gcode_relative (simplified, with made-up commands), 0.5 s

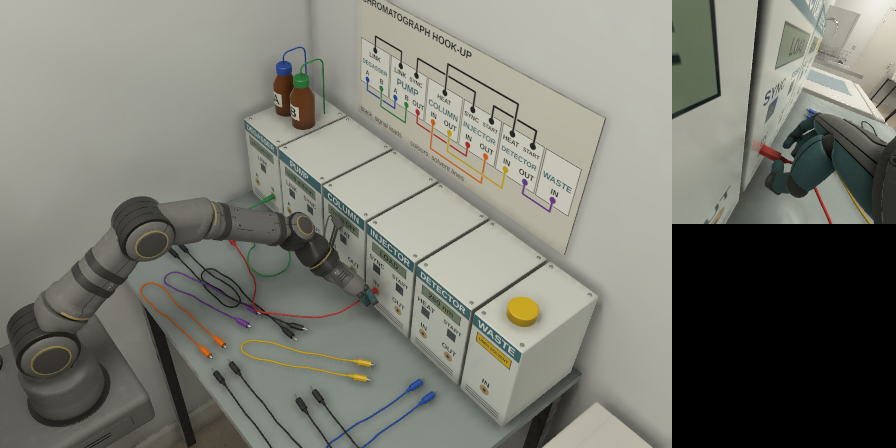R 641 -167 62, 47 -1 -88, -3 -100 0, 11, tips 14 23 90, 14 56 91, 5 36 62. Base. Camera 21 -898 1163, 44 59 -68, 79 -61 -1

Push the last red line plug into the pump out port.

G91 G1 X-51.1 Y26.5 Z10.4 A1.6 B6.6 C9.2 S6.5
M100 (thumb) 0.3 0.5 0.2
M100 (index) 0.2 -1.1 0.1
M100 (middle) 0.0 0.1 0.3
